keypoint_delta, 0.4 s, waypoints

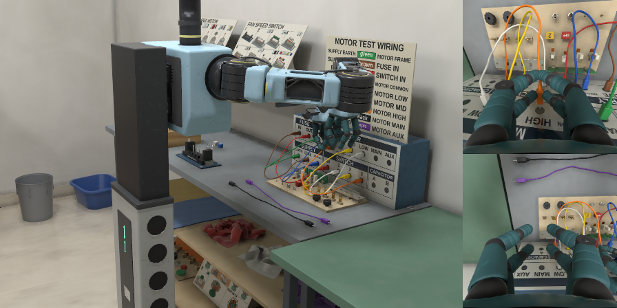R 333 419 1609, 1 100 0, -51 0 86, 20, tips 18 -18 131, 19 18 131, -19 18 131, -19 -18 131. L 322 482 1803, 7 99 -12, -50 14 86, 0, tips 19 3 131, 19 -6 132, -19 -10 131, -19 11 131. Base. Camera 1437, 0 27 96, 100 -1 0

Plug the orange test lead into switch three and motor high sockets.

R500500500502500497498500504i500501500r500499500 L510501506498501503503500495t500474482i500539469m500537474r500463474 B500500500
